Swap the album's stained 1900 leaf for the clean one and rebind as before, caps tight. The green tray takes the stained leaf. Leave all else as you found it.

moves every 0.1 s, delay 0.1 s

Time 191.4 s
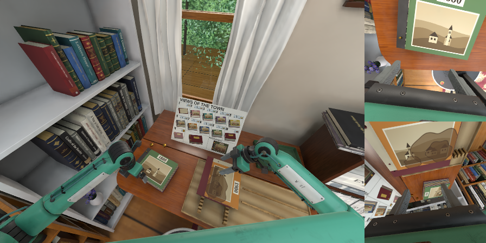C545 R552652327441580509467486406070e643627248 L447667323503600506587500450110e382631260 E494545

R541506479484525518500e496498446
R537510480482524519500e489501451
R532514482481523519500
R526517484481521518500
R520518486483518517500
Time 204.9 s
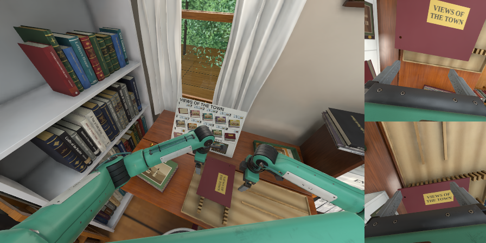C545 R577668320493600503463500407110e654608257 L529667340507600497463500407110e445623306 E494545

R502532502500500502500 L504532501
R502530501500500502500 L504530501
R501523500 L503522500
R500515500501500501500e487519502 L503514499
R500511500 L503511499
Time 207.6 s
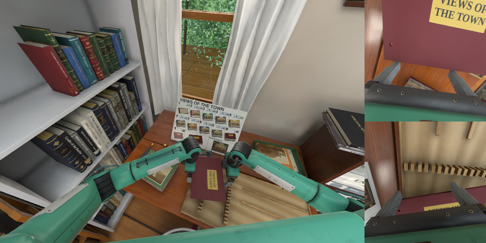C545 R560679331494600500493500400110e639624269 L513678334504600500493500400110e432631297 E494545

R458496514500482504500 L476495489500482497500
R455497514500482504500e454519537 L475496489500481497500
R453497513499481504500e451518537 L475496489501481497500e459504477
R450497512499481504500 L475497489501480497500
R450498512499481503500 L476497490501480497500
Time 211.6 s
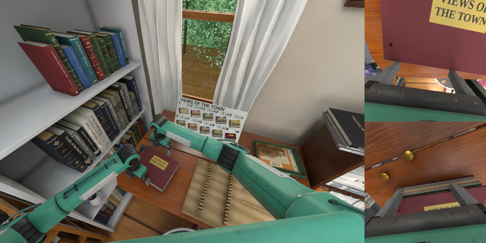C545 R473681366496600491587499450110e557621319 L448680325500600500587500450110e386633261 E494545

hold
hold
hold
R493504488 L505501508
R493507488 L505505508
R493507488
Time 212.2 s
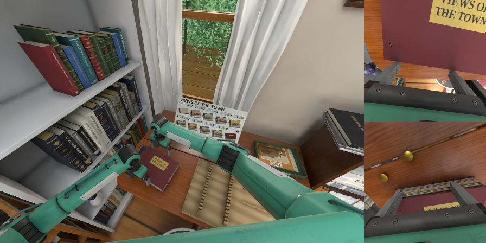C545 R473683366496600491587499450110e557621319 L448681325500600499587500450110e387634261 E494545

hold
R494504488496499501500
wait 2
L505501507
R493503487
R494503487
L506501507
R494503488 L505501507
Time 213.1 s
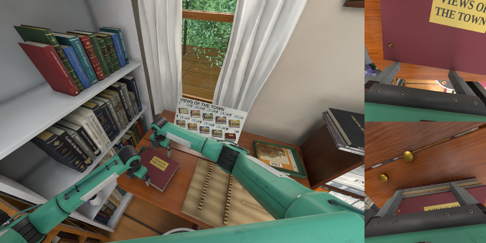C545 R473683366495600492587500450110e557621319 L448682325499600500587501450110e386634261 E494545

R493503488 L505501508
hold
L505501507
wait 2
R494502488 L505500507
R494501488 L505498507
R493501488
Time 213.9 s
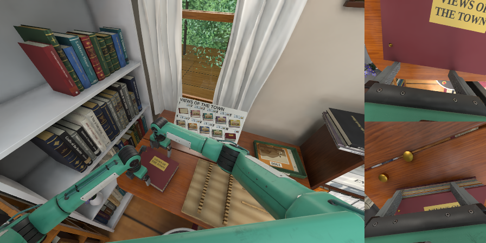C545 R473683366495600492587500450110e557621319 L448682325500600500587500450110e386634261 E494545

L505498508
R493500489 L505498508
R493500489 L505498508
L505498508
hold
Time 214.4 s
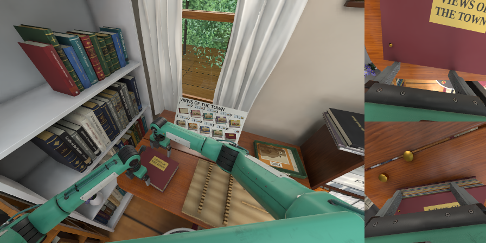C545 R473683366496600491587499450110e556621319 L448682325500600499587499450110e386634261 E494545

hold
R494502488 L506499508
R494503488 L506500508
R494504488 L506500508
L506500508
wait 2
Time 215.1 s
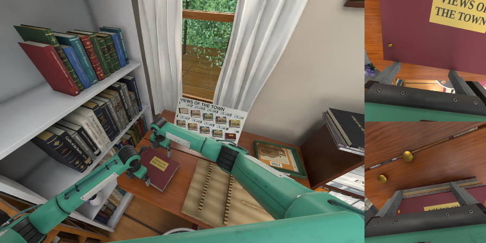C545 R473684366496600491587499450110e556621319 L448682325501600499587499450110e387634261 E494545

R496502493 L503499503
R499500498 L500497498
R501491502e480493501 L498487498
R505480504e485491503 L498478499502500500489
R513475499500501501500 L499480507500500501500
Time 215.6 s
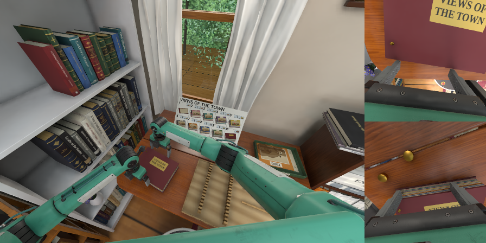C545 R472684366496599489587498451110e555621319 L448681325502600501587499451110e385633259 E494545

R521475492500503500500 L499488516499500501485
R533480484501505499500 L500493524499500501500
R542484477501506499500 L501496528499497501491
R546487472501507499500e532510491 L506498531499484501500
R546487472501507499500e530509489 L511499535499471501494
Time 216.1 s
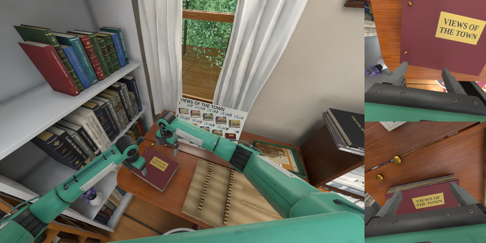C545 R483672362495599490585499447110e573623319 L447674332501600501587500451078e388631268 E494545

R546487472502507499500e529507489 L520501541500464500500
R547487473502508498500e531500493 L528503545500462500494
R547488473501508498500e531495496 L531503547500463501500
R546487473501507499500e533486500 L531503547501463501495
R547487472501507499500e533486497 L532503548501462501500
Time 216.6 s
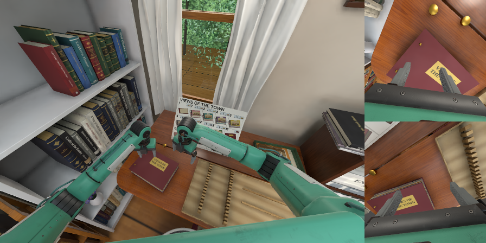C545 R508663346496600495576500435110e598625311 L457674356500600499599500511066e408635282 E494545

R547487472501507498500 L533503548501462500494
R546488472501507498500e528488493 L532503547501463501500
R546488472501507499500e531480495 L529503544501465501500
R547488473501508499500 L519502527501479500500
R544489475501507499500 L508501510501492500500
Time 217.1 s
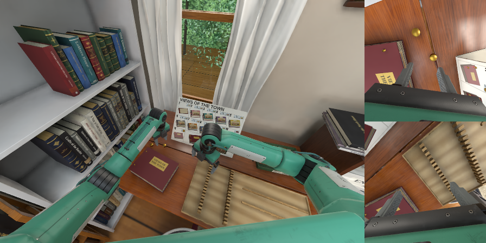C545 R532655331498600499567500426110e624616303 L472675382500600499570501572055e436629299 E494545

R527493483501504499500
hold
hold
hold
R502502499
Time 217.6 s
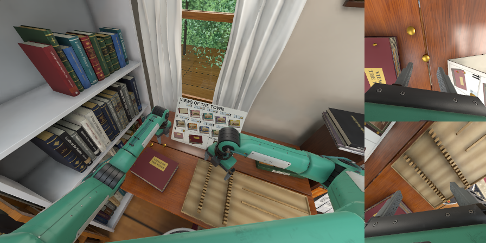C545 R543651324500600501562501422110e635610296 L474675384500600499564501576055e439628301 E494545

hold
R503502499 L501500498
R503502499 L501499498
hold
hold
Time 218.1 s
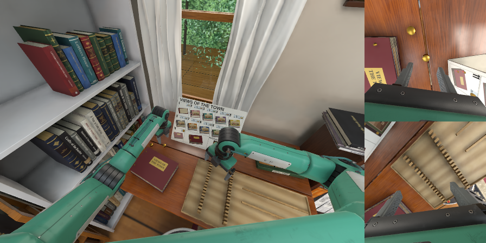C545 R543651324500600500562500422110e636610296 L474675384500600499565500576055e438628301 E494545

hold
L501524500500500500485
L501545500500500500483
L501543499
L502528500
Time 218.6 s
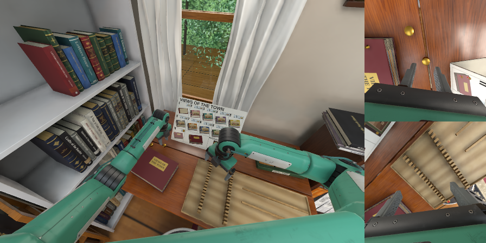C545 R543651324500600500562500422110e636610296 L474683384500600499564501576038e440629300 E494545

L501518499
L501515498
L501508499
hold
hold
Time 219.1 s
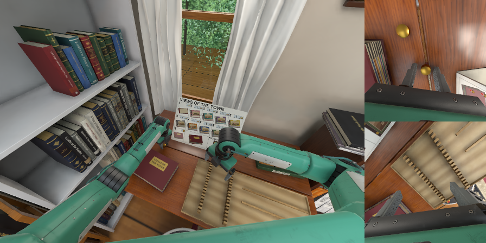C545 R543651324500600500562500422110e636610296 L474693384500600500564500576038e442630299 E494545

L501504500500500500462
hold
hold
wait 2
L499503497499500501500
hold
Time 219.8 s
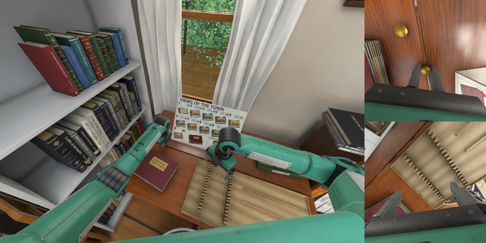C545 R543651324500600500562500422110e635610296 L474693385501600501565499576021e442630299 E494545

hold
hold
L500483499
L500462498499498500500e481497502
L498453496500490500500
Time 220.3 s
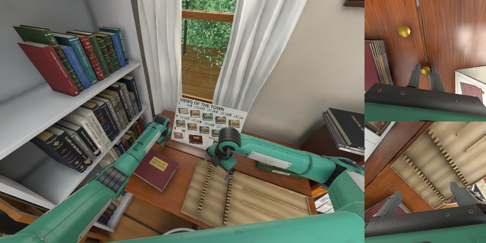C545 R543651324500600500562500422110e636610296 L474688384500600500564500577021e441630299 E494545

L493460491500480500500
L484475480500475500500
L474487470499474501500
L469496464499474501500
L467498462500474501500
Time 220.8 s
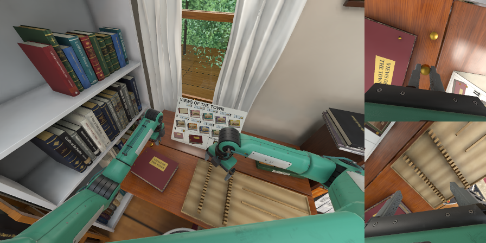C545 R543651324500600500562500422110e636610296 L465673375500600500531500595021e434635293 E494545

L467499461500474501500
L466499461499474501500
L467499461499474500500e477516461
L467499461499474500500e478515460
L467498461500474501500
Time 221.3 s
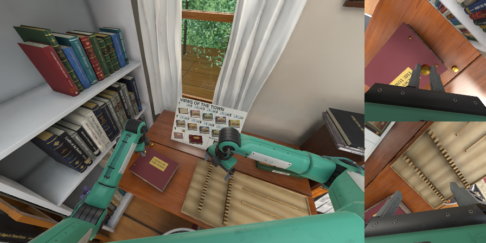C545 R544652324500600500562500422110e636610296 L447671355501600500483500599021e425647274 E494545

L469498465500476501500e480510464
L481500477499485501500e482504477
L494501491e487499491
L501501499
L501500500500500500500
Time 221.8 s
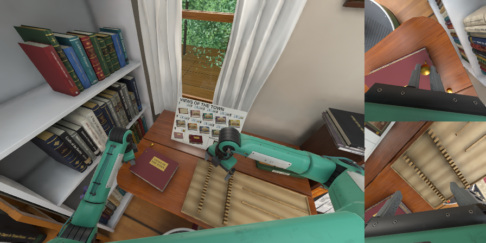C545 R544651324500600500562500422110e636610296 L437671343500600500457500590021e420651260 E494545

L501503500
L502515500
L502526501
L502520500
L502508500
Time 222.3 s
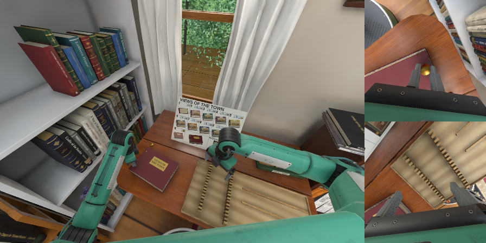C545 R544652324500600500562500422110e636610296 L436677344500600499457500590021e420652259 E494545

hold
hold
L501500499
hold
hold
L501501500
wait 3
L501503499
L501505499
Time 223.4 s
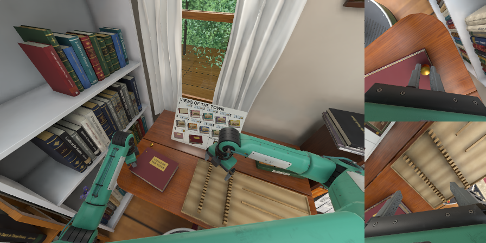C545 R544651324500600500562500422110e636610296 L437678344500600500457500590021e420652258 E494545

hold
L501502499
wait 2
L501502500
L501502501
hold
L500502500
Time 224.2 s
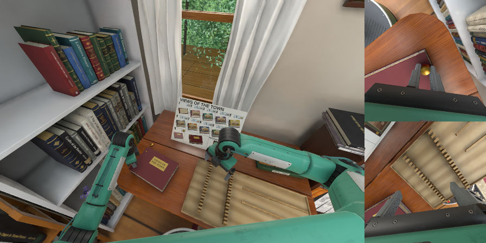C545 R544652324500600500562500422110e636610296 L436679344500600499457501590021e420652258 E494545

L500502498
L501502498
L502502498
L503500500
L502500501
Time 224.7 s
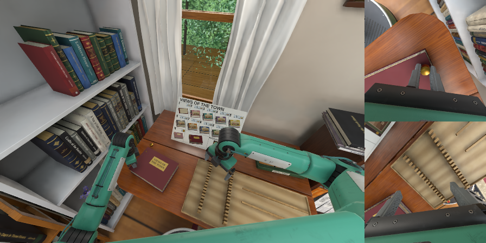C545 R544651324500600500562500422110e636610296 L437680344500600500457500590021e421652257 E494545

L502499502
L501499501
L501499500
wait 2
L501500499
L501500499500503500500
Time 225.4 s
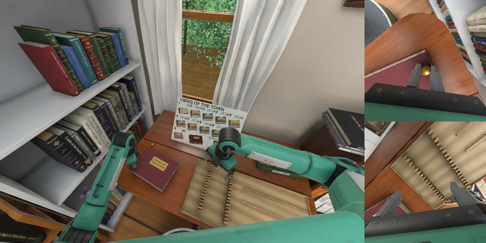C545 R544651324500600500562500422110e636610296 L437680344500600500457500590020e421652258 E494545

L501501499500522500500
L501501499500543500500e462487502
L500501499500552499500
L500501499500554499500
L501500499500555499500
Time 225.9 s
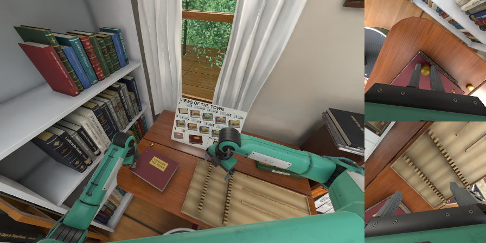C545 R544652324500600500562500422110e636610296 L437680344499600500497500600020e410648259 E494545

L500500499499555500500
L500500499500555500500
L500500499500555500500e464477506
L500500499500554500500
L500500499500554500500
